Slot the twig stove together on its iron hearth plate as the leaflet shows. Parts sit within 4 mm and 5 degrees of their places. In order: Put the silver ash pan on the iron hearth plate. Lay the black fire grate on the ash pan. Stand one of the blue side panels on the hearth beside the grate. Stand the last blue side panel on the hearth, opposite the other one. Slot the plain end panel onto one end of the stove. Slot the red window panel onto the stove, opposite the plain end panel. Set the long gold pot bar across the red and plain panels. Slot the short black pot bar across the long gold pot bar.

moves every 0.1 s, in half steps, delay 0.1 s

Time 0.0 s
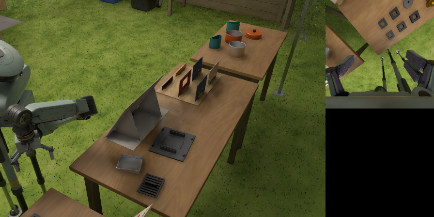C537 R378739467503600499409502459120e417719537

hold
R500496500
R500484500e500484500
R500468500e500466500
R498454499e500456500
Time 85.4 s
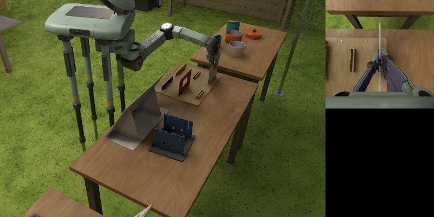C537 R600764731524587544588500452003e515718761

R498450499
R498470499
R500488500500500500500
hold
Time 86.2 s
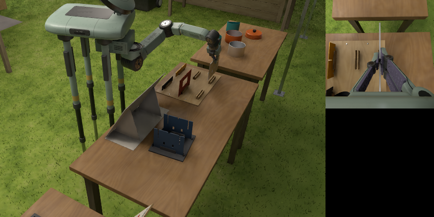C537 R599752729526587542586500448003e514712759

R472444422500538500500
R468456406501546498500
R466468401500550500500
R465476397500552500500
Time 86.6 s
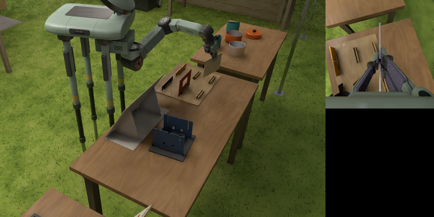C537 R592740708539587531563500422003e512706758

R463480396500552500500e512506493
R463482396500552500500e517510490
R463482396498552501500e519506485
R463482394498552499500
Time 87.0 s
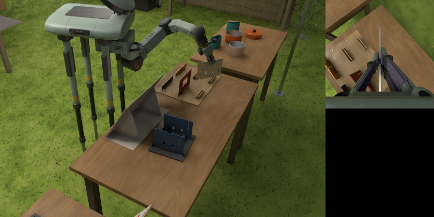C537 R585737688547587516532500405003e514707756

R463482396500552500500
R463484396500554500500
R462484398500552500500
R462482398498552499500
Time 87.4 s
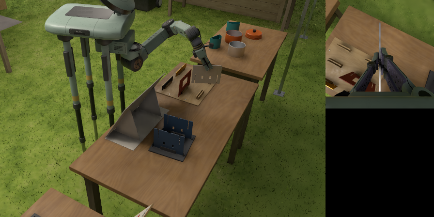C537 R577734666550587497493500400003e519707751

R463482396498552499500
R461482395500552500500
R461482395500552500500e542512445
R462482398498552499500e541514443
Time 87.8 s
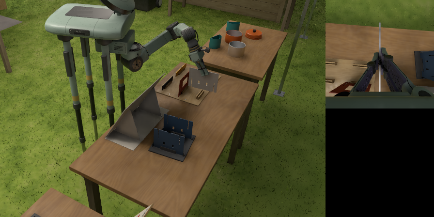C537 R568730643545587478455501411003e527708742

R462484398498552499500
R460482397498552499500
R460482399500550500500
R460482397500552500500
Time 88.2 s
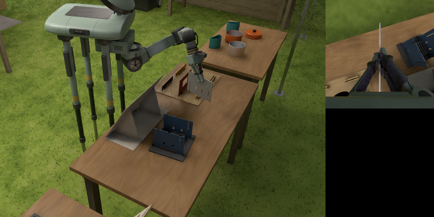C537 R560727620532587462424500436003e535710728

R462482400498552499500
R460482397498552499500
R462482400500550500500e520514406
R460482399500552500500
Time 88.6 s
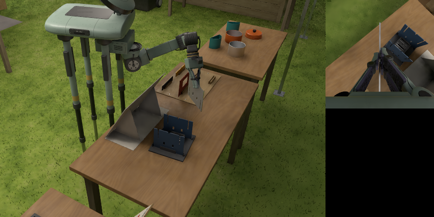C537 R551724597515587453405500470003e541711710

R460484399498552499500
R459488401498550499500
R459494401498550499500
R463512404498550499500
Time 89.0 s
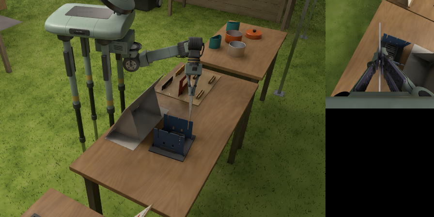C537 R542722575495587451400499510003e543713686

R467526412498546499500
R478540440498530499500
R488542470499516498500
R496526493
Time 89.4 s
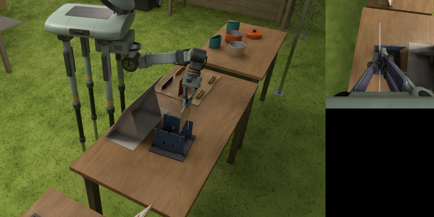C537 R536729558481586453407500538003e539717667

R500506500500500500500
hold
hold
hold
hold
